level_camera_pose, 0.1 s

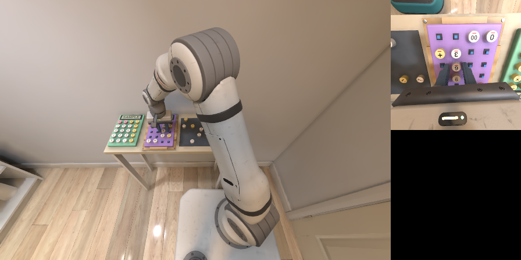R -168 582 456, -1 100 0, -100 -1 -8, 29. Camera 628, 0 79 62, 100 0 0
R458646364499600500400499492029

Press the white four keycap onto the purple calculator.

R458642364499600500400499494029
